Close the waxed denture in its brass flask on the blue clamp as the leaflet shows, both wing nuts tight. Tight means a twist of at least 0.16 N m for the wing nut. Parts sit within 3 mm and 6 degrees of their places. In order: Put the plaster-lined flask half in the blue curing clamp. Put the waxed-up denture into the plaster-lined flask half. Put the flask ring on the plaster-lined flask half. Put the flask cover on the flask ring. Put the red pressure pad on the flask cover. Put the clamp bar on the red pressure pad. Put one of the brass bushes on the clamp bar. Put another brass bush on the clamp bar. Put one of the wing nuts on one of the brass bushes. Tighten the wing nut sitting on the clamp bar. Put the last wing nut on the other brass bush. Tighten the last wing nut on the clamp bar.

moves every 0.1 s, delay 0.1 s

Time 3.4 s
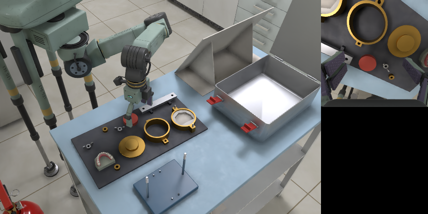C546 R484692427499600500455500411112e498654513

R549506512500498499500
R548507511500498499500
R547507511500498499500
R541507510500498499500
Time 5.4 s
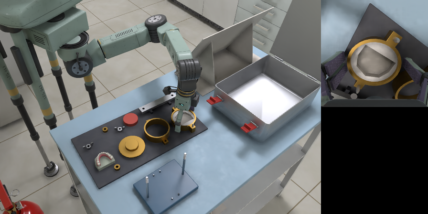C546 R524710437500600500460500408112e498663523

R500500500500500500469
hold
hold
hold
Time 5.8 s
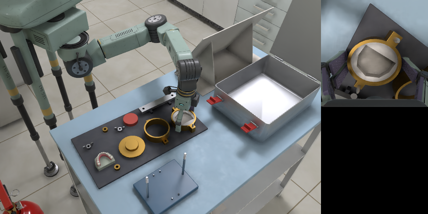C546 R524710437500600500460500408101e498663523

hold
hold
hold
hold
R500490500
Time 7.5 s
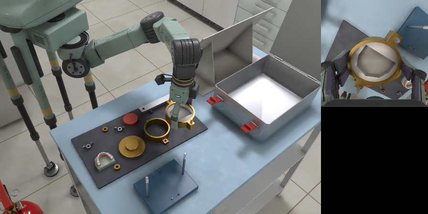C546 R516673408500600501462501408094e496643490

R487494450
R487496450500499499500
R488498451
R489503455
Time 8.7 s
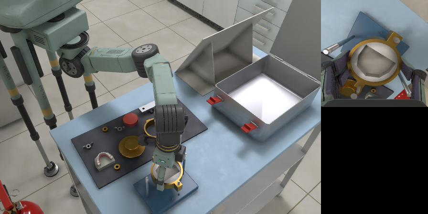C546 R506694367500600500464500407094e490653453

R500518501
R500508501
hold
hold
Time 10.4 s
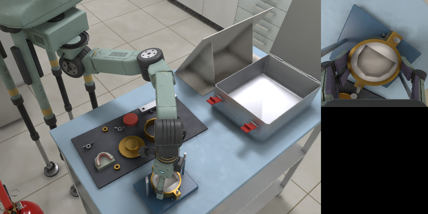C546 R506706367500600500464500407094e494659456

R500502500
R500503500
R500501501
R500499501
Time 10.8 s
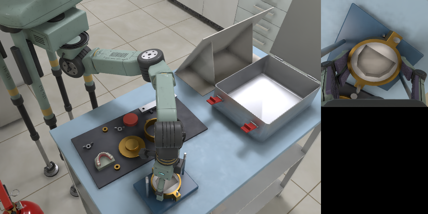C546 R506708367500600500464500407094e494660456

hold
hold
R500501500500500500512
hold
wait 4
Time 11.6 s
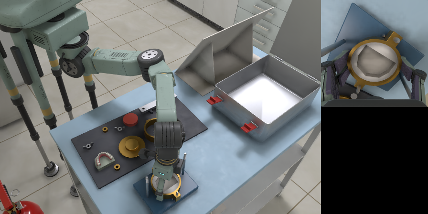C546 R506708367501600500464500407094e494660456

hold
hold
hold
hold
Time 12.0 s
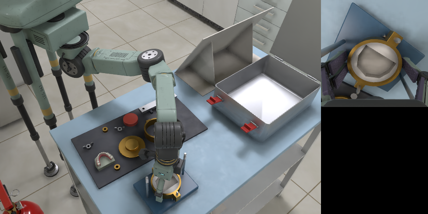C546 R506708367500600500464500407106e494660456

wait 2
R500489500
R500477500
R499463500
R499455500
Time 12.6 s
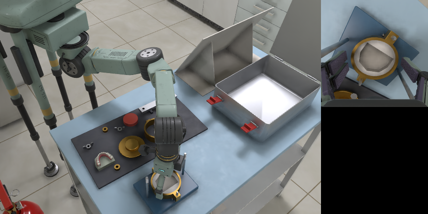C546 R506701367500600500464500407106e493658455

R500452500
R499452501500500500470
R494460502500501500500
R489468505500502500500
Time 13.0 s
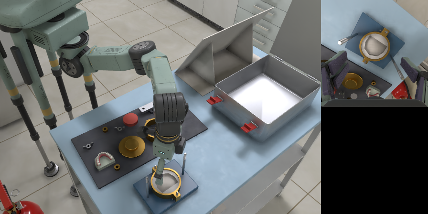C546 R505681368500600500464500407103e488649452

R478477509500504500500
R467485514500507500500e502486518
R459493517500511500500
R454499519500513500500
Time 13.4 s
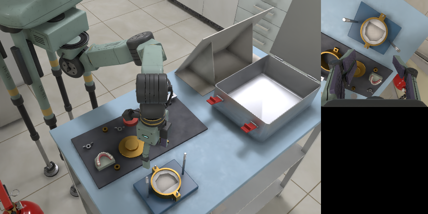C546 R494671372501600499456500410076e486642456

R451504520501515501500
R453508520501515501500
R454514519501516501500
R455520518501516501500
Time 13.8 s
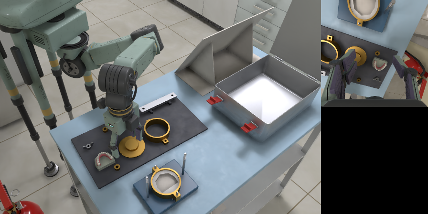C546 R473674381501600499437500422076e489640465

R460528516500515501500
R466534514500514501500
R476537510501511502500
R485536506501508502500
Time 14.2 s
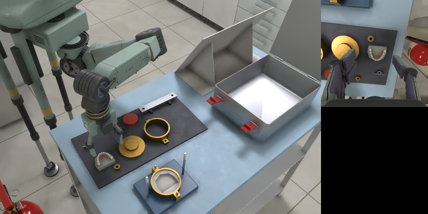C546 R457686388501600499421500438076e493645468

R493529503500506501500
R497521501500504500500
R499511500
hold
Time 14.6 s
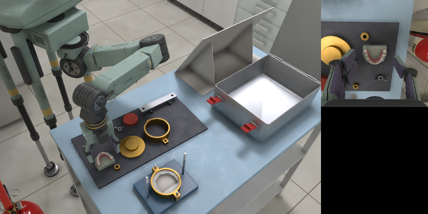C546 R454698389501600500417500444076e496651468

hold
hold
R500509500500500501500
R500518500500501501500e503506501
R501519500
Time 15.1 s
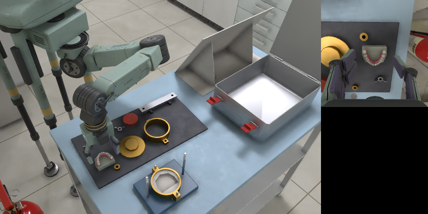C546 R454699389500600500417500444076e496652468

R500513500
R500507500
hold
hold
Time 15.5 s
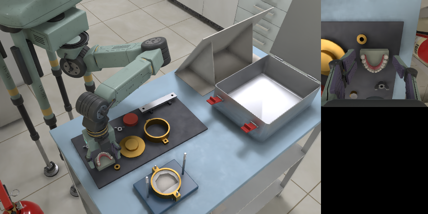C546 R454705389500600500417500445076e497655468

R500499500500500500475
hold
R500500500
hold
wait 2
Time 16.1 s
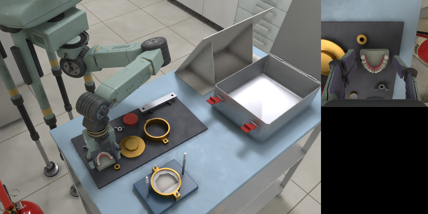C546 R454705389500600500417500445075e497655468

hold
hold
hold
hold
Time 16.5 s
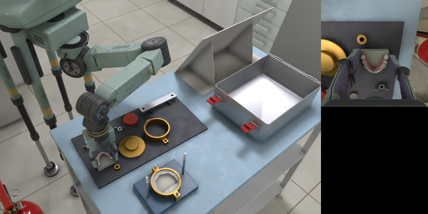C546 R454705389500600500417500445057e497655468

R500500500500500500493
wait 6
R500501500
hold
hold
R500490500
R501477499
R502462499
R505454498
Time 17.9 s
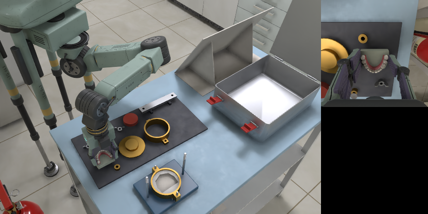C546 R454701389500600500417500445057e496653468

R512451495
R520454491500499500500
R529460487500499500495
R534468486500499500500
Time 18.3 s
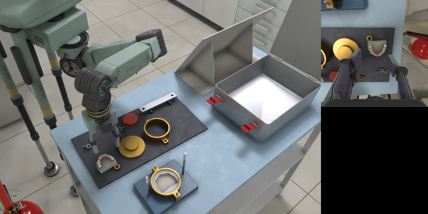C546 R459680386499600500417499444050e492645467

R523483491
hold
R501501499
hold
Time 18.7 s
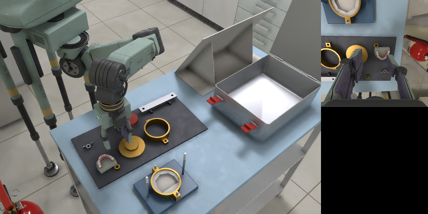C546 R469671383499600500417499444051e490642465

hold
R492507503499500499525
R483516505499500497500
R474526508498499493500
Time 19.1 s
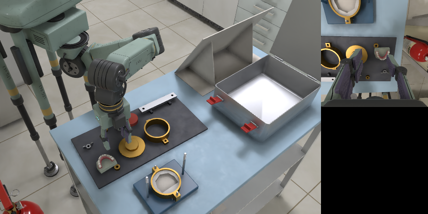C546 R467672383500600499417499444051e491642465

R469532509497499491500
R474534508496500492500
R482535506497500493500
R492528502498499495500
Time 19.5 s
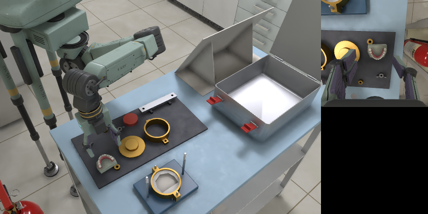C546 R455686386512599495418507443076e492643467

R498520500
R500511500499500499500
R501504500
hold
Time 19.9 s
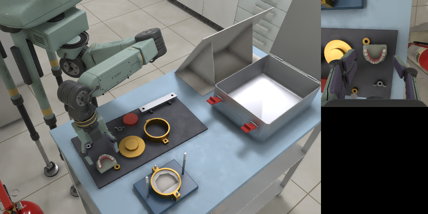C546 R454695387517598492419510442076e492645467

hold
hold
hold
R501506499500500502500
R503513499500500503500
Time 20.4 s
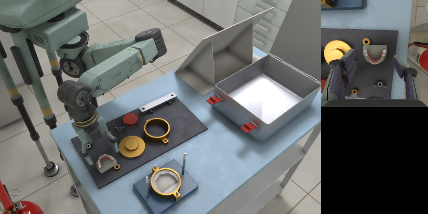C546 R454695387517598492419509442076e493645467

R504517498501500503500
R503517499
R502513499500501501500
R502509500
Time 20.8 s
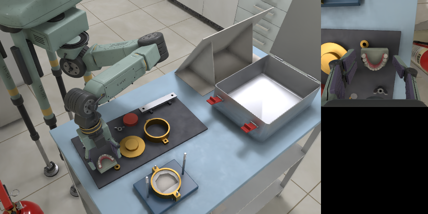C546 R455703386513599493418507443076e494649467

R501505500
hold
hold
R500499500500499500472
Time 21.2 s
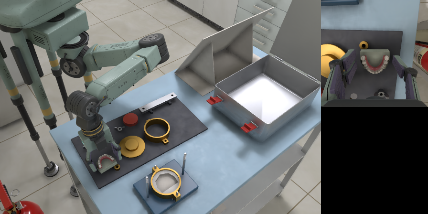C546 R455704386513599493418507443076e495651467

hold
R500500500500500500500
hold
hold
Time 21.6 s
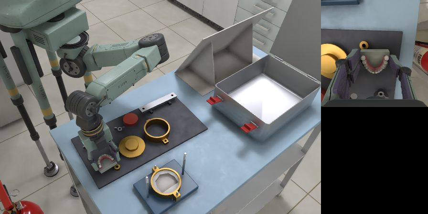C546 R455704386513599493418507443058e495650467

hold
hold
hold
R500489500
R500477500
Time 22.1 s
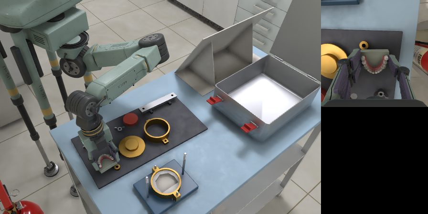C546 R455704386513599493418507443057e495650467

R502464499
R506454497500500501500
R512453495501500502500
R520455492502500502500
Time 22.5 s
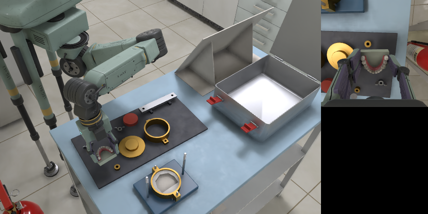C546 R457689386512599493418506443057e493645468

R529460488502500503500
R536467486502500503500
R541476484502500503500
R545483482502500502500
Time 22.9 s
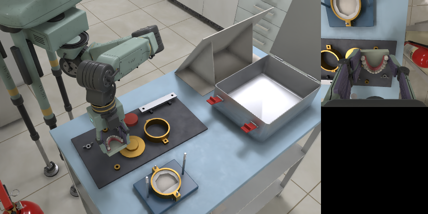C546 R469672381507600496418504443057e490641465

R547490481502500502500
R548496480501500502500
R547502481501500502500
R546506482501500501500
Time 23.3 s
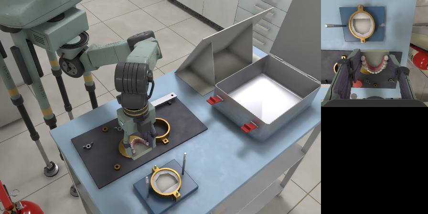C546 R489666373502600499418501443057e486642456

R537513485501499500500
R528521489
R516532493500500499500
R507539497
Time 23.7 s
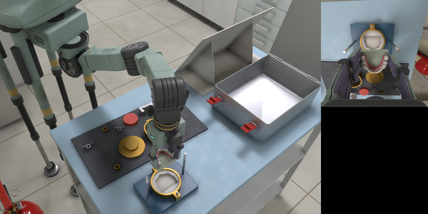C546 R505671366499600501418500442057e482646446

R502542499
R500537499
R500530500
R500521500
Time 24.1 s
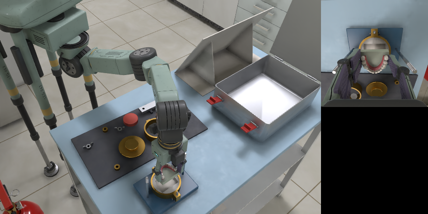C546 R507689365500600501418501443057e488654449

R500510500
R500502500
hold
R500500500
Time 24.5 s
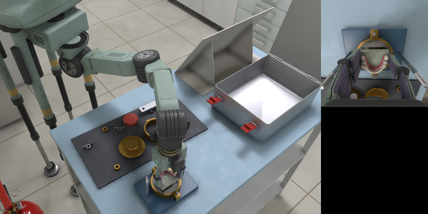C546 R507694366500600501418500443057e490657451

hold
R500502500
R500504501
R500505501
R500505500
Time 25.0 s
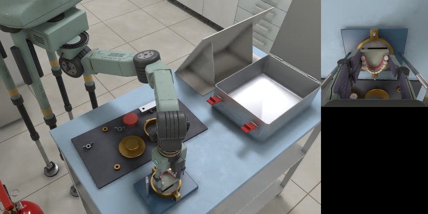C546 R507696366500600501418500443057e491657451

R500505500
R500505500
R500504500
R500504500
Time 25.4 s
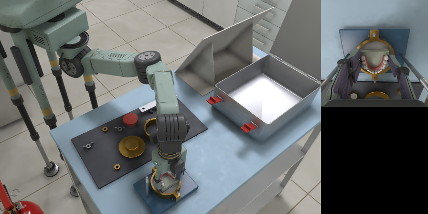C546 R507698366500600501418500443057e491658451

R500505500
R500505500
R500505500
R499504500
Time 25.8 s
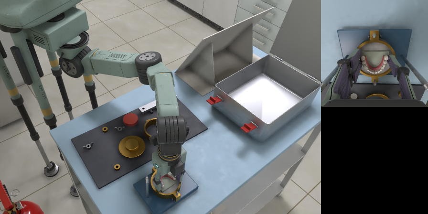C546 R507700366500600501418500443057e492659452

R499503500
hold
hold
R500500500500500500500
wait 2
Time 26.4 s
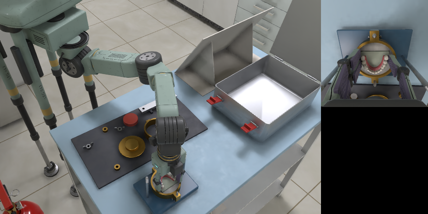C546 R507701366500600501418501442057e492659452

hold
R500500500500500500513
hold
hold
hold
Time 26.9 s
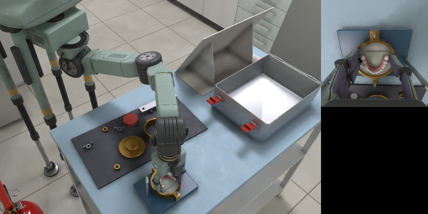C546 R507701366500600501418501442067e492659452

hold
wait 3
R500491500500500501500
R499480500
R499467500
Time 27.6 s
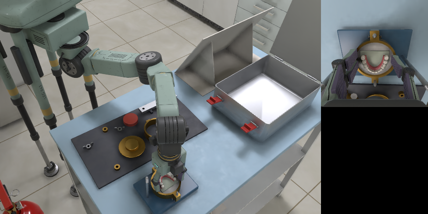C546 R507699366500600501418500442070e492659452

R500458501500500500540
R500458502500500500540
R499461504500500500540
R498468513501498500537
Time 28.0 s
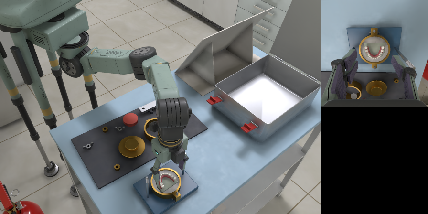C546 R507683366499600500418500442074e487651449

R497476523501495500500
R496486536500492500500
R494493545500490500500
R493499549500488500500
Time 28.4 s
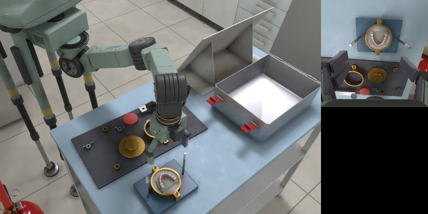C546 R505672376500600501422500437107e489645457

R492503550500486501500
R493508550501484501500
R493512550501484501500
R493518547501485501500
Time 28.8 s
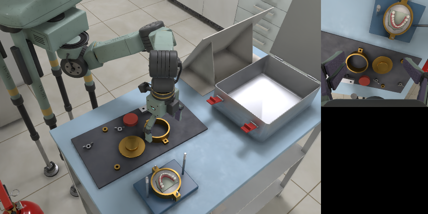C546 R502673398500600500437500422111e496645481

R493523544500485501500
R494531538500486501500
R495538532501486502500
R496538521501489502500
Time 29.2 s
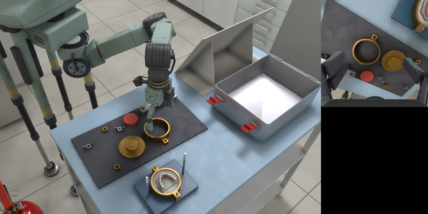C546 R499683417501600500456500410111e498649503

R498535512500493501500
R499527506500496500500
R499520502
R500510501
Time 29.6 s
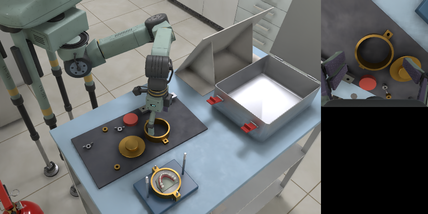C546 R498698423500600500468500405111e499656512

hold
R500500500500499500500
hold
hold
